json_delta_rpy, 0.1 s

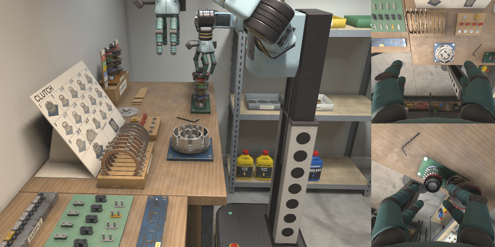R 297 -102 184, 0 0 -100, 47 -88 0, 51, tips 19 -34 131, 19 34 131, -19 28 131, -19 -28 131. L 405 380 386, 0 0 -100, 0 -100 0, 112, tips 19 66 131, 19 -66 131, -19 -66 131, -19 66 131. Base. Camera 313 1283 561, 5 -91 -42, -100 -5 0

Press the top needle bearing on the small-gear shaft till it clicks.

{"right": {"position": {"x": -0.3, "y": 0.1, "z": 0.1}, "grip": 0.37}, "left": {"position": {"x": -0.4, "y": 0.1, "z": 0.1}}}
